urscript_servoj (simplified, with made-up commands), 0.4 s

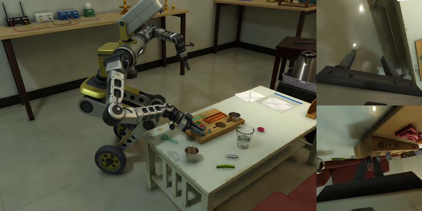R joints 15 62 -49 118 -11 -52 -99, 482 -297 54, 86 -8 -50, 8 100 -2, 21. L joints 61 91 -63 136 75 -75 -119, 356 329 173, 34 0 -94, 23 -97 8, 74. Torso joints 21. Base. Camera 491 -1382 780, -18 86 -47, 98 19 -3
right: servoj([0.2704, 1.0832, -0.8608, 2.0555, -0.1842, -0.9106, -1.7342])
right: rq_move(207)
left: servoj([1.0696, 1.5824, -1.0957, 2.3703, 1.3006, -1.3036, -2.0717])
left: rq_move(84)
set_torso([0.021])
set_base([0.000, 0.000, 0.0000])

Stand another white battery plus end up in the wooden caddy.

right: servoj([0.3297, 1.2888, -0.8182, 2.2088, 0.2743, -0.8760, -1.7627])
